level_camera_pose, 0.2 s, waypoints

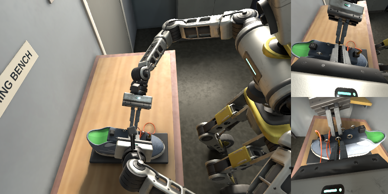R -127 613 345, -19 44 -88, -94 -33 4, 5. L -122 596 303, -14 55 83, 94 32 -5, 9. Base. Camera 740, -10 78 61, 99 13 0
R468653336481544412406467504005 L470649326486555583594532495009 B500500500

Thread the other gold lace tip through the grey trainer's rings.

R468653335481544412406467504000 L469650326486555583594532495010
